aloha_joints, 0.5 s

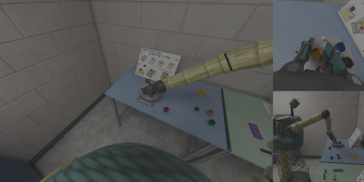R joints 118 14 45 115 32 24 96, 705 153 884, 44 53 -72, 77 -64 0, 38. Torso joints 615. Camera 126 27 1465, 66 24 -71, 34 -94 0
[2.052, 0.237, 0.782, 2.007, 0.559, 0.425, 1.682, 0.34, 0.615]

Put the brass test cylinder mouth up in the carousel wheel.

[1.942, 0.335, 0.862, 2.038, 0.393, 0.512, 1.700, 0.23, 0.615]
